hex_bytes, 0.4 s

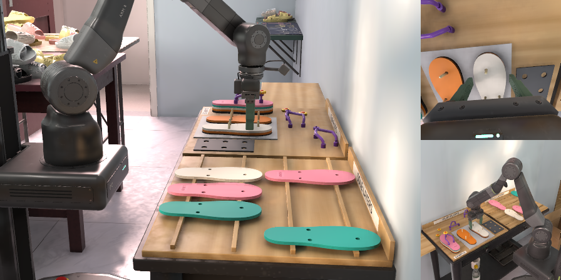R 106 410 1496, -1 100 -1, -10 -1 -100, 82. Base. Camera 459, 0 30 96, 100 1 0

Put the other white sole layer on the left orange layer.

7D0B1277C800800800416800800800
